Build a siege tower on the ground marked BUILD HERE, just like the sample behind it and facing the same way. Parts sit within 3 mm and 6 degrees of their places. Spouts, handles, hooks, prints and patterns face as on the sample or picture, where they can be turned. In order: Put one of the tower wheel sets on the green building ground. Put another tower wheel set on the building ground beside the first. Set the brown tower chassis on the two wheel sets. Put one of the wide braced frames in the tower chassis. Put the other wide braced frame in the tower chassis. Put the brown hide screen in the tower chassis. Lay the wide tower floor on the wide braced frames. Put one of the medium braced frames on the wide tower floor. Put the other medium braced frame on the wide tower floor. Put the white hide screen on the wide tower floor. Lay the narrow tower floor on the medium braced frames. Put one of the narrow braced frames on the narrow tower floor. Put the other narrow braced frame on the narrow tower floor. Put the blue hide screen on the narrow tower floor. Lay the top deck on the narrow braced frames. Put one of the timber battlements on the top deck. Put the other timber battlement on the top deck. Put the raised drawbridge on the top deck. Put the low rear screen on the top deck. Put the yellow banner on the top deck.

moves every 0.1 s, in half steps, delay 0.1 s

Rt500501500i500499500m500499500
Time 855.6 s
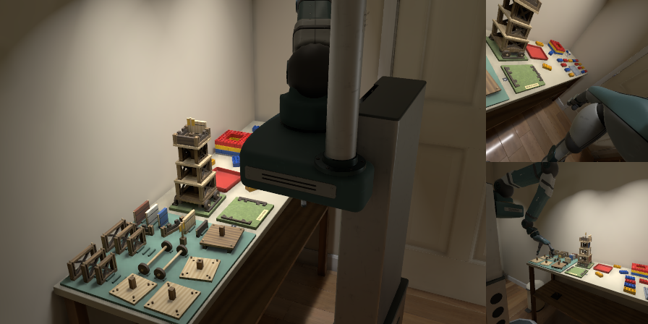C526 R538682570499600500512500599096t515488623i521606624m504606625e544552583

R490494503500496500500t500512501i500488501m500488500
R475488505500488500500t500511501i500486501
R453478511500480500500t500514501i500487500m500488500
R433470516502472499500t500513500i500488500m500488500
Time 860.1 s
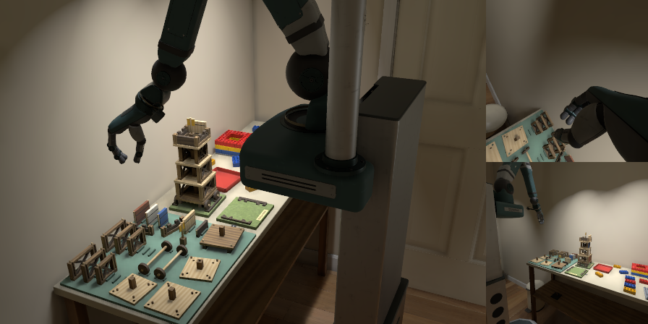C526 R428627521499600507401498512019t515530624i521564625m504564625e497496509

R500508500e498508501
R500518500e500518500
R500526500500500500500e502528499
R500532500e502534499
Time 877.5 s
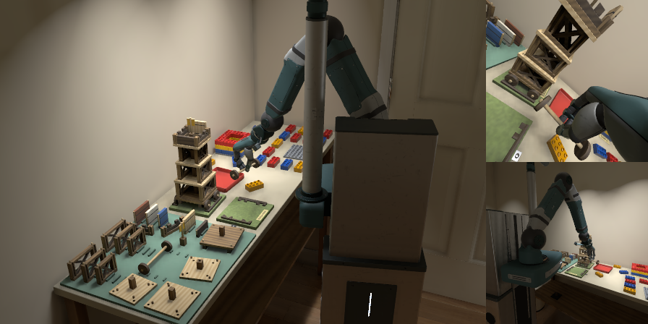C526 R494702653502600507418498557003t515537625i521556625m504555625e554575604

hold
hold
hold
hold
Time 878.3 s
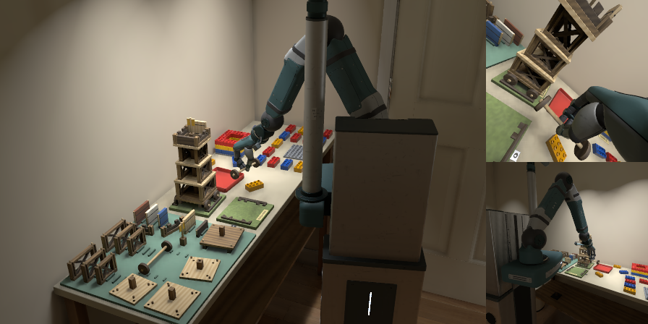C526 R494701653502600508418497557003t515537625i521556625m504555625e555575605

R480520442500486500500
R473526426500480500500
R469530416500478500500
R468534414500478500500
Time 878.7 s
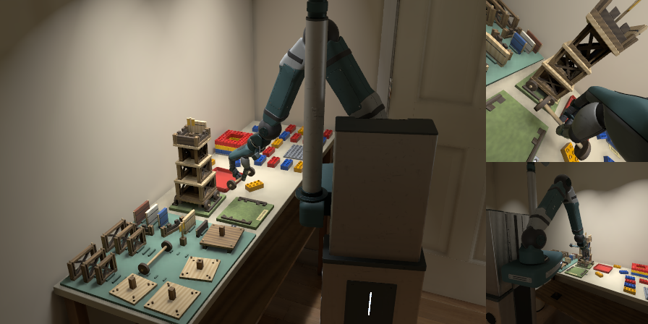C526 R489706640502600508412498547003t515537625i521556625m504555625e551576603

R475542429500482500500
R482550450500488500500
R489548474500494500500
R496540489
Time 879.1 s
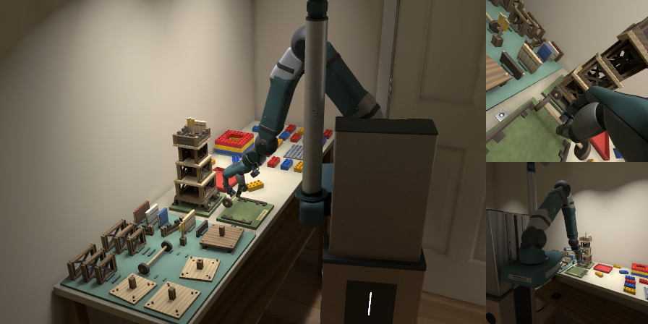C526 R485715628501600509407498537003t515537625i521556625m504555625e542581601

R499522494
hold
hold
R500500500500500500500
hold
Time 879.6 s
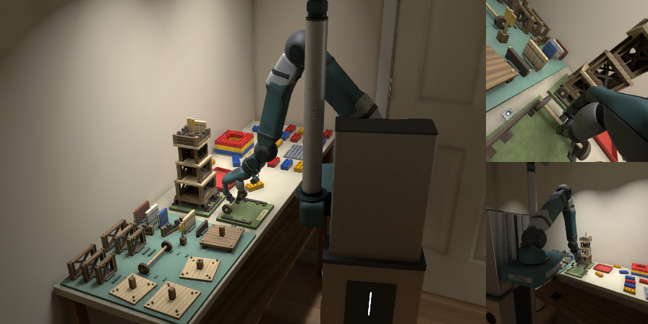C526 R484719627501600509407498536003t515537625i521556625m504555625e538584602

R500502500
R501504502501500502500
R499508503
R500508500
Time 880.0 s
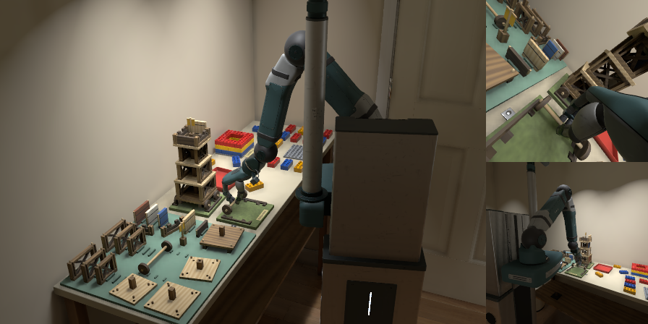C526 R484720627500600509407497536003t515537625i521556625m504555625e538585602

R500508500
R500510500
R500510500
R500508500t500508497i500496499m500495498
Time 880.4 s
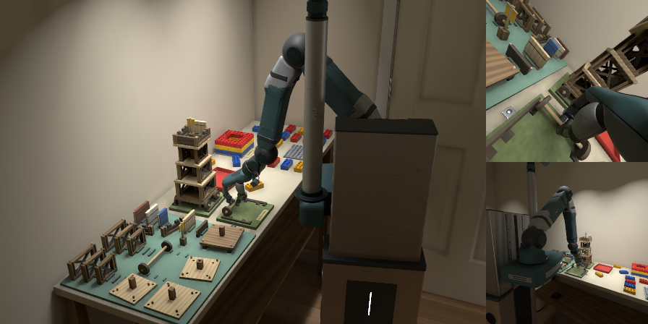C526 R484722627500600509407497536003t515537625i521556625m504555625e536586603

hold
hold
hold
Rt500504499i500498499m500498499
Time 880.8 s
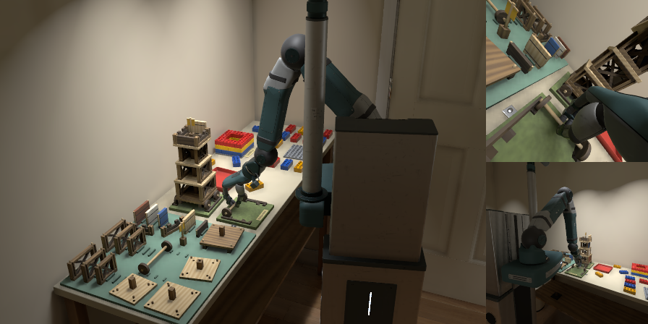C526 R484723627500600509407497536003t515537624i521556625m504555625e535587603

Rt500501500i500501500m500501500
Rt500498500i500502500m500502500
Rt500496500i500504500m500504500
Rt500493500i500507500m500508500
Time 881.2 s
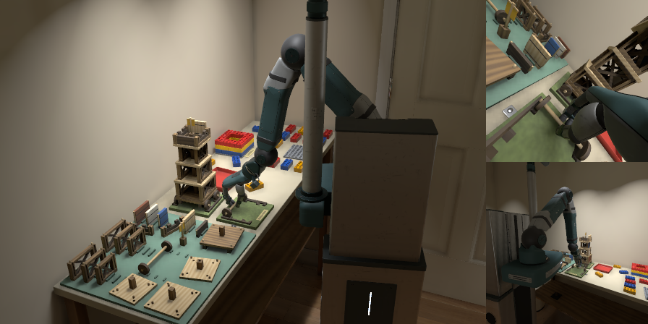C526 R484723627500600509407497536007t515535625i521558625m504556625e536587603

Ri500506500
Rt500497500
Ri500501500
hold
hold
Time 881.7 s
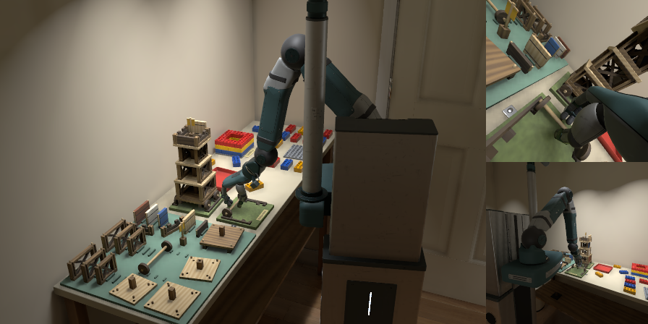C526 R484723627500600509407497536019t515529625i521564625m504564625e536587603

R500492500
R500476500
R502460499
R501450497
R497442490497500499500
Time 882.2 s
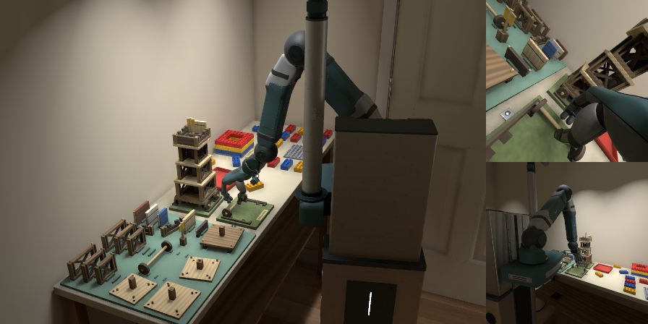C526 R484719627500600509407497536019t515529625i521564625m504564625e539584602

R489430477494502501500
R487432470493502504500
R488446472493502504500
R492466482
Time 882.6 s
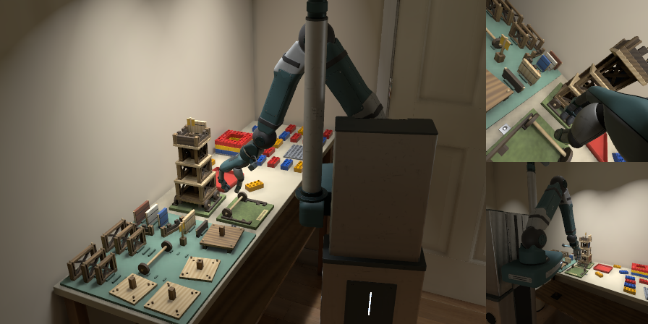C526 R483705623499600506407497537019t515529625i521564625m504564625e548575595

hold
hold
hold
hold
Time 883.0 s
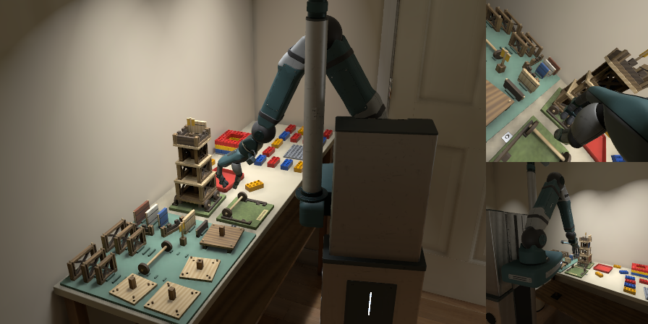C526 R482701620498600504407497537019t515529625i521564625m504564625e551573593

B497500500
B490500498
B479500496
B467500493
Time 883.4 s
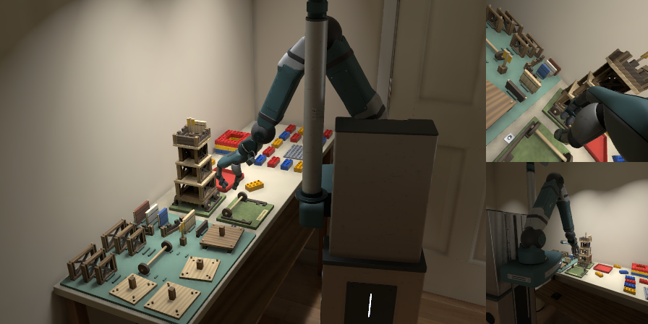C526 R481701618498600504407497538019t515529625i521564625m504564625e551573591

B456500490
B447501488
B441501487
B436501487
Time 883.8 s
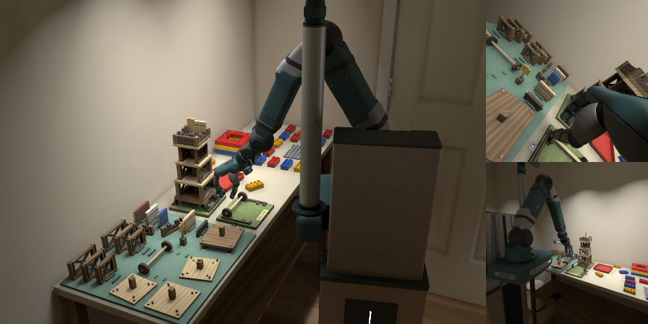C526 R479701602498600504408497540019t515529625i521564625m504564625e549573575

B433501488
B432501487
B434501488
B437501489
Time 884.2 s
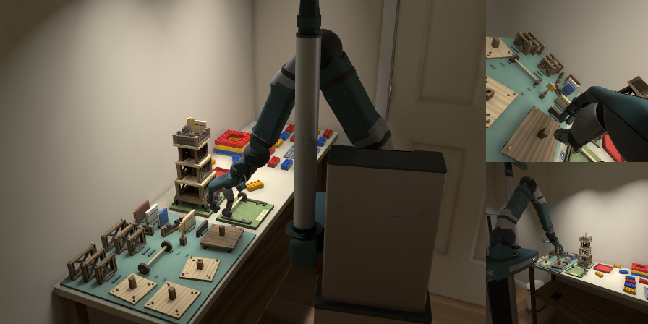C526 R476701578498600504410497544019t515529625i521564625m504564625e544573549

B443501490
B450501491
B459500493
B469500496
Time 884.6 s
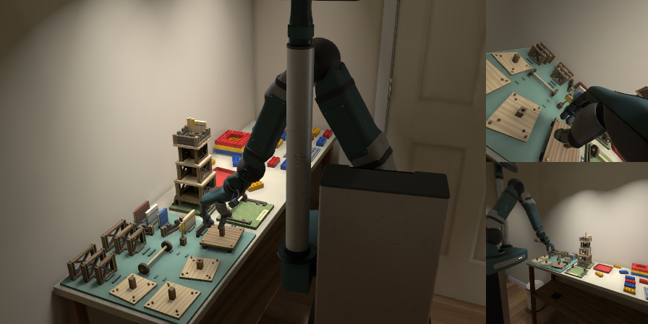C526 R472701558499600504411497546019t515529625i521564625m504564625e539573526

B481500497
B492500497
hold
hold
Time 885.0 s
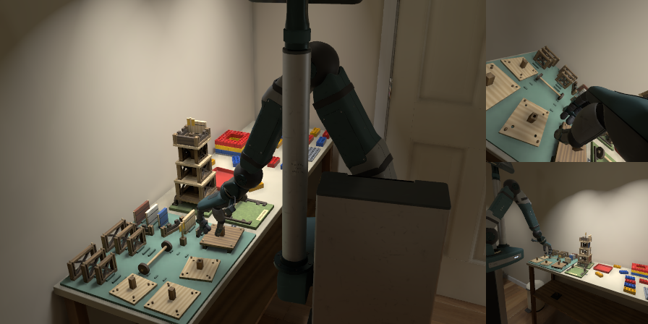C526 R471701552499600504412497547019t515529625i521564625m504564625e537573518

hold
hold
hold
hold
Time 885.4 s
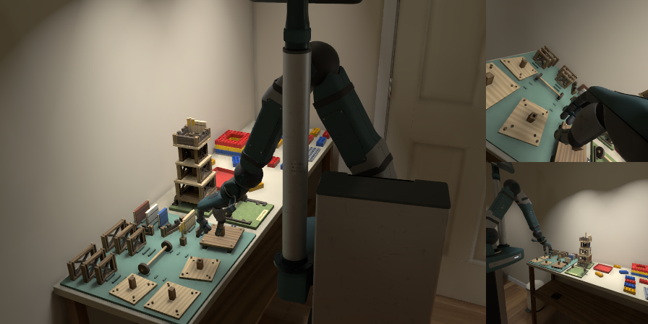C526 R471701553499600504412497547019t515529625i521564625m504564625e537573518

R480502502
R457504502498498501500
R430508504498496501500
R412510505497496502500
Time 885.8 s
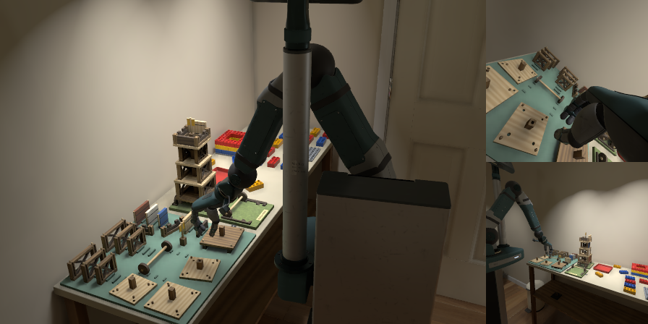C526 R465701553498600503411497546019t515529625i521564625m504564625e535574518

R402512506497496502500
R399512506497496502500
R396510505497496502500
R400512503
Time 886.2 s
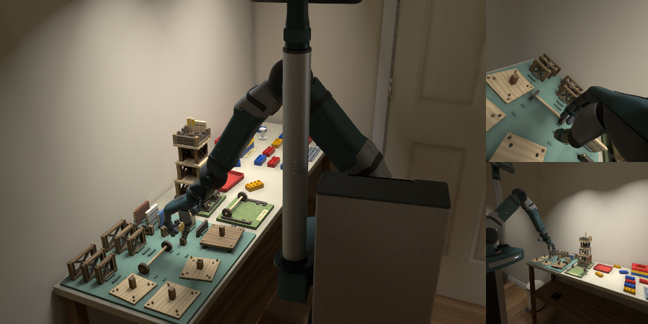C526 R444704554498600501410498544019t515529625i521564625m504564625e524582521

R416526503497498502500
R437540502
R464544502
R487538501
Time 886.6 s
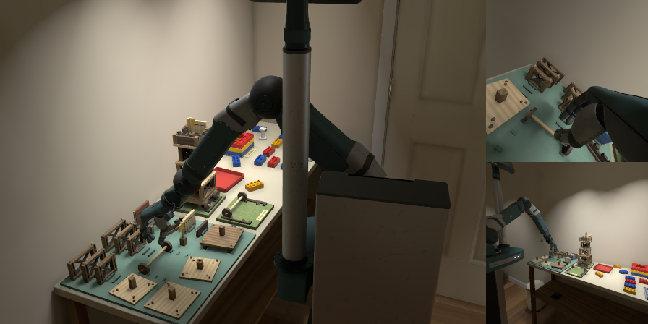C526 R428710555498600499409498542019t515529625i521564625m504564625e513593523

R499522498
hold
hold
hold
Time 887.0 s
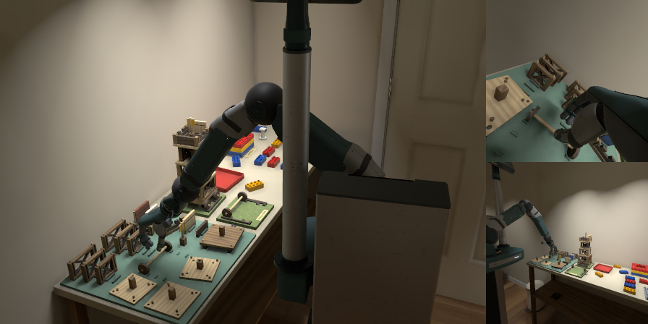C526 R427715555497600499409498542019t515529625i521564625m504564625e510597524

R501500502
hold
hold
R501500502
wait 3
R500510500
R499522498
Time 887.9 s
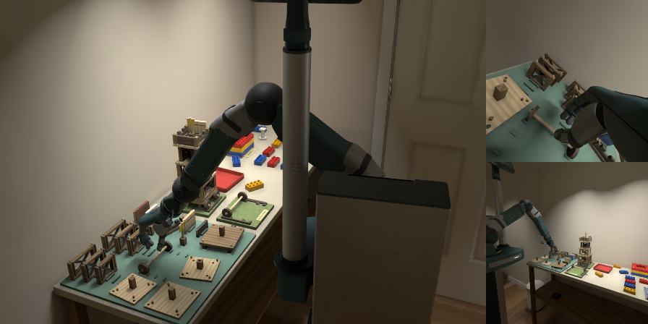C526 R427715555497600499410498543019t515529625i521564625m504564625e510597524

R499530498
R500532500
R500530500
R502526499
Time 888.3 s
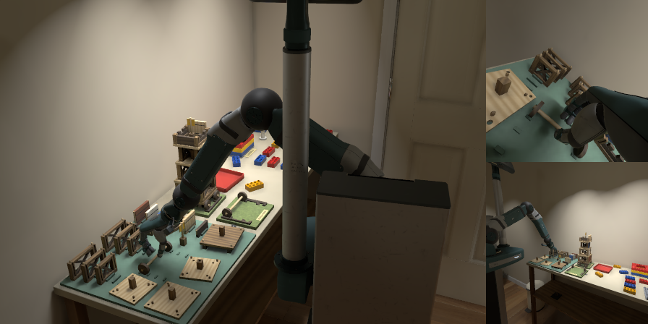C526 R427721555497600499410498542019t515529625i521564625m504564625e508600525

R502516499
hold
hold
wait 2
R500498500
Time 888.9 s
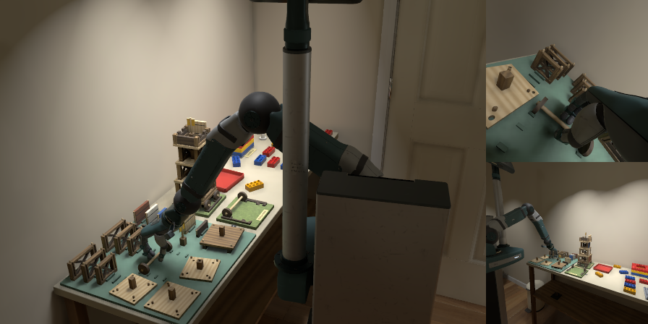C526 R427724555497600499410498542019t515529625i521564625m504564625e506603526

hold
R499498498
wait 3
Rt500506500i500496500m500495500
hold
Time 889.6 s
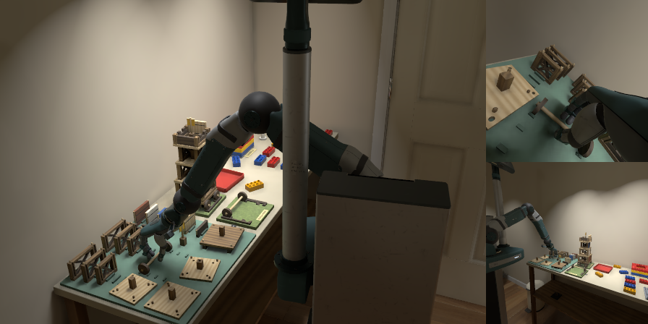C526 R427724555497600499409498542019t515530625i521564625m504564625e506603526

Rt500506500i500495500m500495500
Rt500505500i500495500m500495500
Rt500505500i500495500m500495500
Rt500505500i500495500m500495500
